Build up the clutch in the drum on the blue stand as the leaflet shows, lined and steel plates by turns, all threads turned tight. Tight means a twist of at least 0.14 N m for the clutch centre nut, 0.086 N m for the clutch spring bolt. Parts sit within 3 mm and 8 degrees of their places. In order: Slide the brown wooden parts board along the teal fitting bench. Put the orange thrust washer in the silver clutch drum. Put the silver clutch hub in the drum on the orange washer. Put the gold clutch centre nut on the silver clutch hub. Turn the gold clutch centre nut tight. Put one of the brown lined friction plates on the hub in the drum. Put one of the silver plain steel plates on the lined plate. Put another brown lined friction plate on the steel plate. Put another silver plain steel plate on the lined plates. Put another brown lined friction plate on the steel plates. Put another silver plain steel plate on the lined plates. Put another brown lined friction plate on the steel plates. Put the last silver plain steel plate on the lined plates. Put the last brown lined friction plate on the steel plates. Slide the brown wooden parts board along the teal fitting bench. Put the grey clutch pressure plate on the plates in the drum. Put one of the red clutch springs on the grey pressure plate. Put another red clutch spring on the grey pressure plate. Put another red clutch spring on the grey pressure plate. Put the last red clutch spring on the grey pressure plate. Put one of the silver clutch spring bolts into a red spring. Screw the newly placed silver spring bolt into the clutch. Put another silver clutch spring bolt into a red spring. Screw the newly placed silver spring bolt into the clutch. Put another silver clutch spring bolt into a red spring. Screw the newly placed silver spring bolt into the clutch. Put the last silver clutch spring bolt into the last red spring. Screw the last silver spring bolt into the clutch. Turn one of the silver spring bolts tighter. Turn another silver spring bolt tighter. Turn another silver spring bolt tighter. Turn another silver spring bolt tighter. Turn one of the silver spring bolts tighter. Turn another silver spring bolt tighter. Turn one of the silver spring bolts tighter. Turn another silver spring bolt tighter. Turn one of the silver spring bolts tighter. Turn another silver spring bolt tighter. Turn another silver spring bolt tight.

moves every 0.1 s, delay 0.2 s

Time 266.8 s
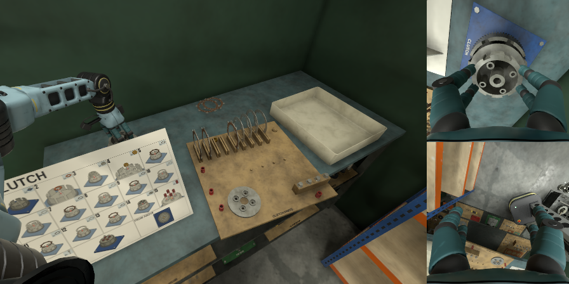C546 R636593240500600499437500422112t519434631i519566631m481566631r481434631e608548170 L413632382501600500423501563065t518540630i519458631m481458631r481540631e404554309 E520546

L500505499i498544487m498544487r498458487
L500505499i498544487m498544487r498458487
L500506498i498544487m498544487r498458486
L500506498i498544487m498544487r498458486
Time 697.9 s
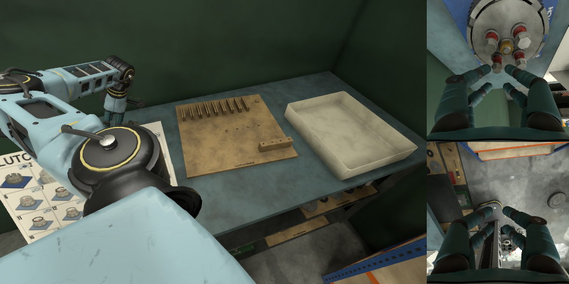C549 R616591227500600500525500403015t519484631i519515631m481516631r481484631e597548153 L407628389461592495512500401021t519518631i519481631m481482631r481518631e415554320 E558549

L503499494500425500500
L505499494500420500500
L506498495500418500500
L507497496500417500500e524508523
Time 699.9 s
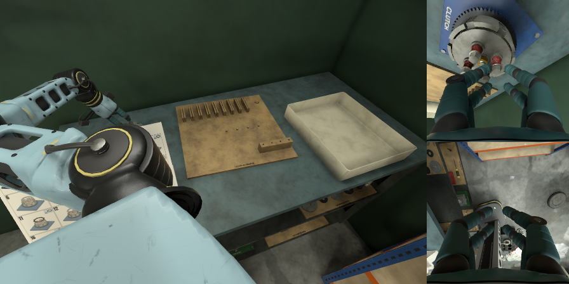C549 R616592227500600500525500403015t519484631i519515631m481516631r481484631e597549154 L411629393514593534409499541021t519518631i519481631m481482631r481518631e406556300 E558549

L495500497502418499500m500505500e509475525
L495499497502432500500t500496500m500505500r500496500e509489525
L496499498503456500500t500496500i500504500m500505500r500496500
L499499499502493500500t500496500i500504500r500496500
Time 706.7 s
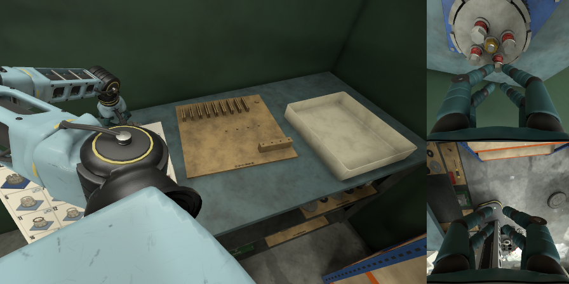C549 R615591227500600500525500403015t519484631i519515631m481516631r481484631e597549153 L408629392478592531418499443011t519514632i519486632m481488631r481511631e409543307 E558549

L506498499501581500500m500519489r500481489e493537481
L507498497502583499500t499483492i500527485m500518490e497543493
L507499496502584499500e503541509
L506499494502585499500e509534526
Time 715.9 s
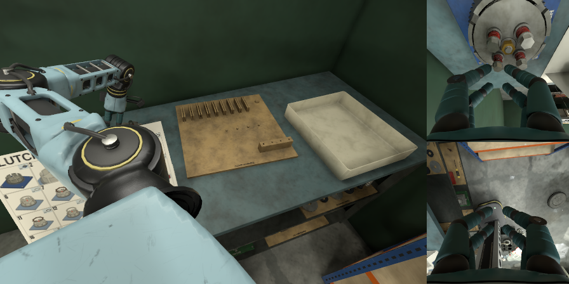C549 R616591227500600500525500403015t519484631i519515631m481516631r481484631e597548154 L407628388463592488530499405020t518518631i519482631m481483631r481517631e417553323 E558549

L505499494500426500500
L506498495500425500500
L506498496500424501500
L507498498500424501500
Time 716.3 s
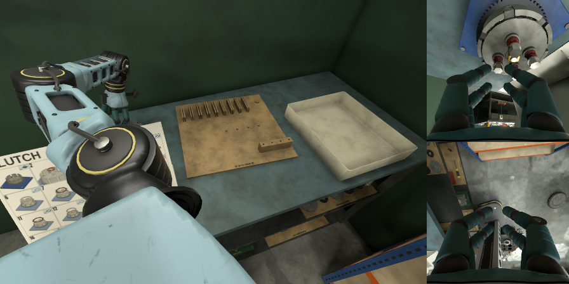C549 R615591226501600500525500403015t519484631i519515631m481516631r481484631e597549153 L409629386483592465588499453021t518518631i519481631m481481631r481518631e424557332 E558549

L507497500500425501500e512510508
L507497501501425501500
L506498502501425500500
L505499502500424500500
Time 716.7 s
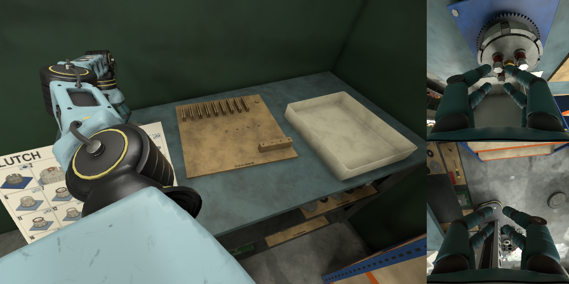C549 R615591226500600500525500403015t519484631i519515631m481516631r481484631e597548153 L412628386513592463595500532021t518518631i519481631m481481631r481518631e428559335 E558549

L504499503500424499500
L503499505500424499500t500495500i500505500m500505500r500494500e465503455
L502498506500424499500e464502450
L501497506501429499500t500495500i500505500m500505500e468501448
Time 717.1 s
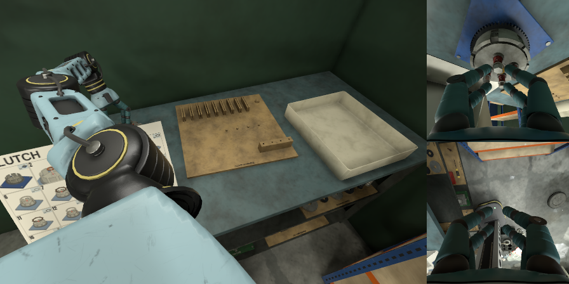C549 R616591226500600500525500403015t519484631i519515631m481516631r481484631e597548153 L414629388535592483543500590019t518518631i519482631m481482631r481518631e420560327 E558549

L500497504501448499500t500497500i500505500m500505500r500496500
L499497501501475499500t500494498i500508497m500508497r500493497
L500498498500512499500t500486493i500521490m500520490r500480490
L500499495500542500500t500479488i500531481m500529482r500471481
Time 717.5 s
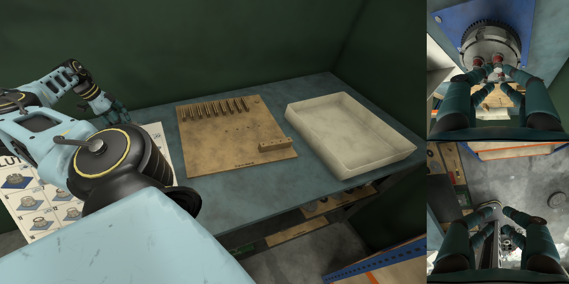C549 R616591227500600500525500403015t519484631i519515631m481516631r481484631e597549154 L414629390538592507483500598010t518513632i519487631m481488631r481511631e412561314 E558549

L499499493500562500500t500483491i500525486m500519488r500480488
L498499492500572500500t500483491i500526485m500519488r500481488
L497498492500575500500t500483491i500527483m500521487r500480487
L495498493500576500500t500481490i500529482m500522486r500478485
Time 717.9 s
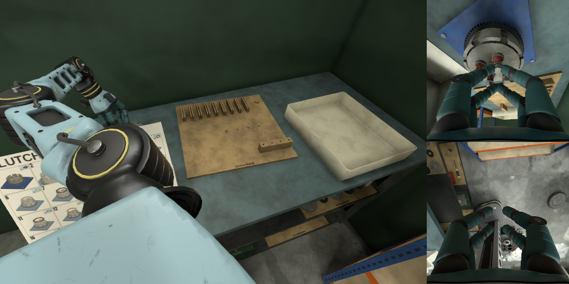C549 R616591227500600500525500403015t519484631i519515631m481516631r481484631e597549153 L414630388537592487534500594007t518512630i519489630m481494628r481504628e419561325 E558549

L494497495500576500500t500480489i500530481m500524484r500476484e528498527
L493497496500576500500t500479489i500531480m500525483r500475483
L493498497500576500500
L492498498500577500500
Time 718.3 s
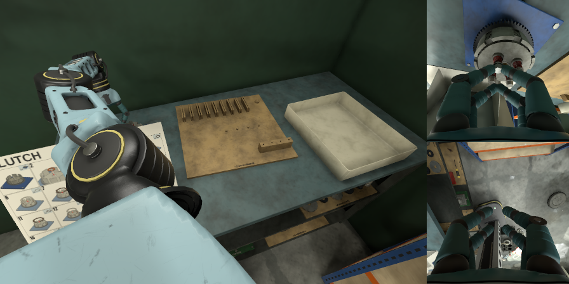C549 R615591226500600500525500403015t519484631i519515631m481516631r481484631e597549153 L412629386513592463595499531006t518512630i519489630m481494628r481504628e428560335 E558549

L493498500500577500500e485491487
L493498501500576500500e480492481
L494498502500576500500e477492477
L495498504500575500500e476491472
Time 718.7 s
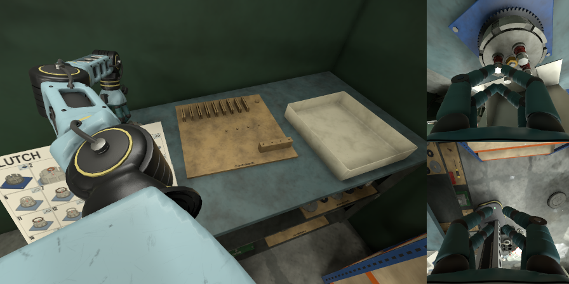C549 R615591226500600500525500403015t519484631i519515631m481516631r481484631e597549153 L409629386485592464592499461006t518512630i519489630m481494628r481504628e424557332 E558549

L496498504500574500500e476491472
L497497505500568500500t500485493i500523487m500518489r500482489e478490471
L498497503500550500500t500495498i500507497m500506497r500494497
L499497501500531500500t500501500i500499500m500499500r500501500
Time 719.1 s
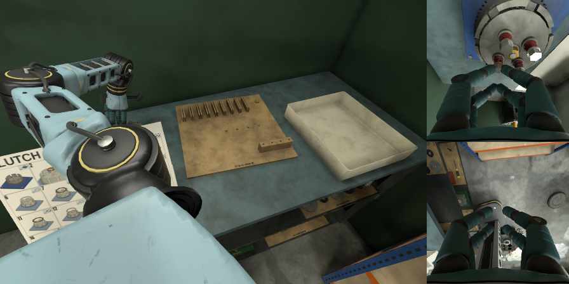C549 R615591226500600500525500403015t519484631i519515631m481516631r481484631e597549153 L407629388464592485537500407007t519512630i519489630m481494628r481504628e417554324 E558549

Lt500503500i500497500m500497500r500503500
Lt500504500i500497500m500496500r500504500
L500499499
Lt500501500
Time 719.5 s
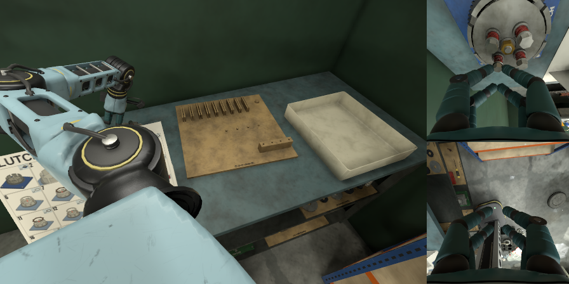C549 R616591227500600500525500403015t519484631i519515631m481516631r481484631e597549153 L407629389461592495511500401013t519515630i519485631m481491628r481507628e415553320 E558549

Li500499500m500496501r500505501
Lt500501501i500498500m500495502r500507502
L499500498500495500500t500502501i500498500m500494502r500508502
L500500496500475500500i500498500m500495502r500506502
L500500495500454500500m500496501e516508522
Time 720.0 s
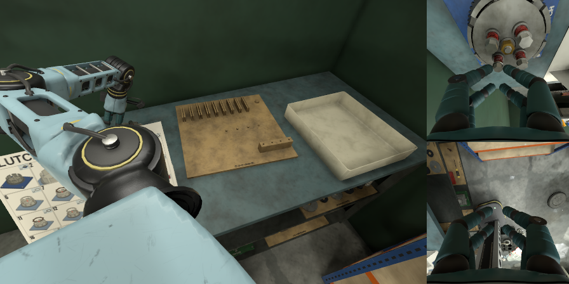C549 R616591227500600500525500403015t519484631i519515631m481516631r481484631e597549153 L407629389461592495512500401017t519517631i519483631m481486630r481514630e415553321 E558549

L502500494500437500500t500501500r500502501e521511526
L504499494500430500500e523513527
L505499494500427500500r500501500
L506498495500426500500r500501500
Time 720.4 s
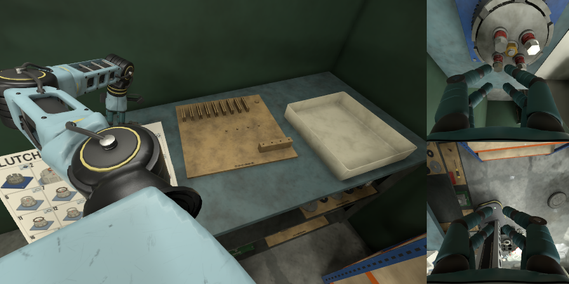C549 R615591227500600500525500403015t519484631i519515631m481516631r481484631e597549153 L407629387470592475562499422020t519518631i519482631m481482631r481517631e420556328 E558549

L506498496500425501500
L507498498500425501500
L507498500500426501500
L507498502501426500500e502510500
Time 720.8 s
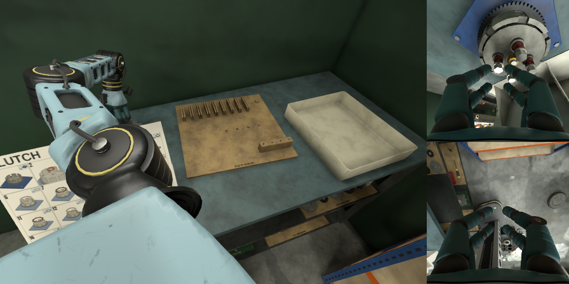C549 R615591226500600500525500403015t519484631i519515631m481516631r481484631e597548153 L410629385493592461598499480020t519518631i519482631m481482631r481518631e427558335 E558549

L506498503501426500500
L505499503500425500500
L504500503499425500500
L503499504500425499500
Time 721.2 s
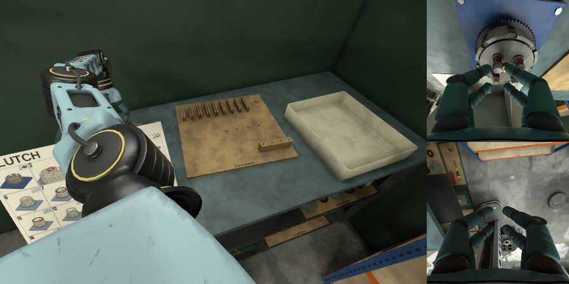C549 R615591226500600500525500403015t519484631i519515631m481516631r481484631e597549153 L413629386522592468583499556020t519518631i519482631m481482631r481518631e426560333 E558549

L502498505500425499500e462501447
L500498506501425499500e463501444
L498497507501425499500
L497498506501425500500r500503501
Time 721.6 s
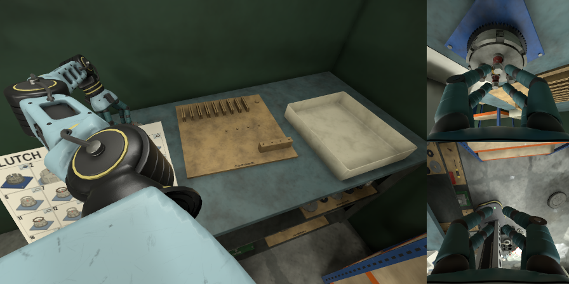C549 R616591227500600500525500403015t519484631i519515631m481516631r481484631e597549154 L414630389539592497507500600020t519518631i519482631m481482631r481516630e415561320 E558549

L497497505501425499500e479484453
L496497504501425499500t500496500i500504500m500504500r500496500e485475461
Re499496499 L496496503502425499500r500496500e490468473
L496498503502430499500t500496500m500501499r500496500e496462487
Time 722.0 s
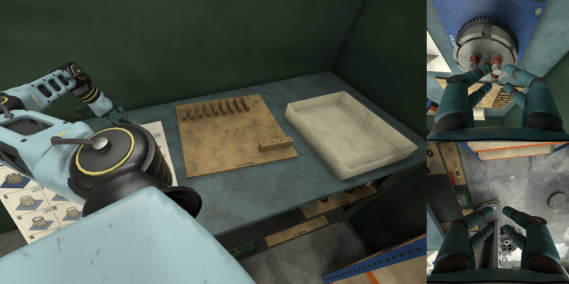C549 R616591227500600500525500403015t519484631i519515631m481516631r481484631e597548153 L413629392530593522441500581020t519518631i519482631m481481631r481518631e408556305 E558549

Re500501500 L498500503502450499500t500495500i500504500m500499499r500496500e499471494
L499499502502471499500i500499500m500496500r500496500
Lt500495500i500499500r500496500
Lt500501500r500496500
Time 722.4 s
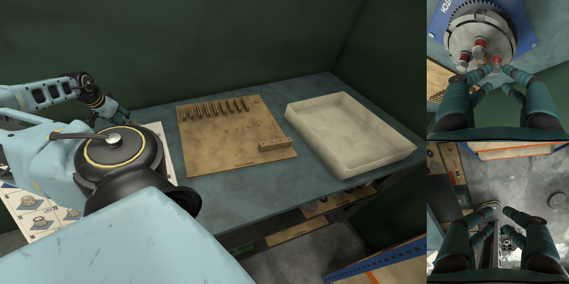C549 R616591227500600500525500403015t519484631i519515631m481516631r481484631e597548153 L411629393509592538403499526012t519513631i519485631m481481631r481514631e407547302 E558549

Lt500501500r500496500
Lr500496500
Lr500496500
Lr500496500
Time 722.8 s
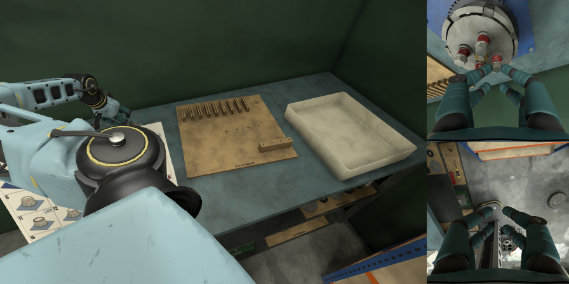C549 R616591227501600500525500403015t519484631i519515631m481516631r481484631e597549154 L411629393507592539402499519013t519513631i519484631m481479631r481509631e407547302 E558549

Lt500494498i500508497m500508498r500493497
Lt500485493i500522490m500522491r500481489
Lt500477488i500533481m500533483r500472479
Lt500478487i500533480m500529483r500475480
